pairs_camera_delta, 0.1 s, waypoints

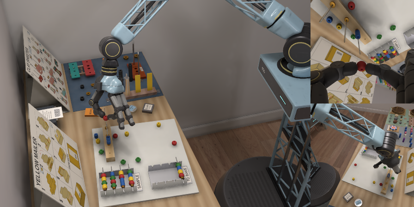R -194 56 1575, -9 96 25, 87 20 -46, 14, tips 0 -21 158, 30 102 174, 0 16 160, -30 94 176. Camera 1228, 0 -77 -63

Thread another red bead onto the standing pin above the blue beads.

position x=+1 y=+13 z=+11 rotation rx=-0.2 ry=+0.4 rz=+0.6 grip=-14 thumb thumb_x=+0 thumb_y=+3 thumb_z=-1 index index_x=+0 index_y=+6 index_z=-5 middle middle_x=+0 middle_y=-6 middle_z=-3 ring ring_x=+0 ring_y=+0 ring_z=+0
